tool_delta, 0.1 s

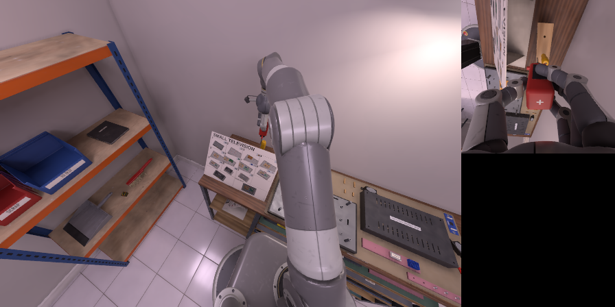R 178 534 612, 10 100 0, 29 -3 96, 36, tips 0 -29 175, 30 4 176, 0 30 178, -30 4 176. Base. Head 28 52. Camera 1742, 0 79 62, 100 0 0

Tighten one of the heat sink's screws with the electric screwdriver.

R444489486501500500485t500526490i500496498m500479493r500490495 B500500500 E499500
